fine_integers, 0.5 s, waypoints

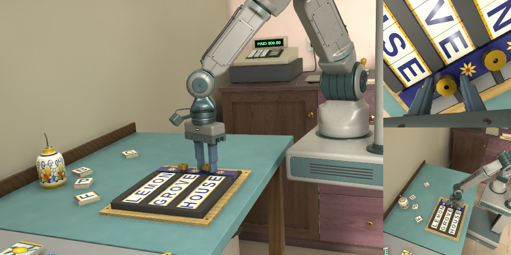R 329 378 40, 0 0 -100, 95 -30 0, 37. Base. Camera -226 1309 398, 52 -82 -22, -85 -52 -8
32946,37762,3978,-25303,-18596,-55,3692,0,0,0

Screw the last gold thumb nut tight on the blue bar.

32851,37800,4149,-18706,-25222,-45,3692,-5,2,4
